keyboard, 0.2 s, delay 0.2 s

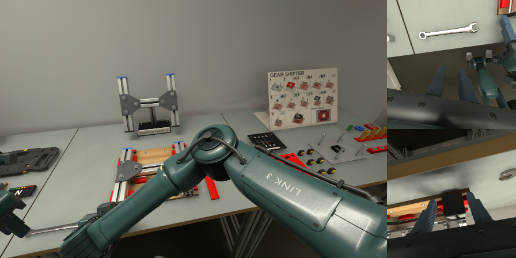R -230 501 265, -14 70 70, -98 0 -20, 56. L -389 390 164, 0 100 0, 99 0 -17, 24. Base. Camera 1382, 0 59 81, 100 0 0

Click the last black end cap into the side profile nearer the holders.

R> d2 r4 s9
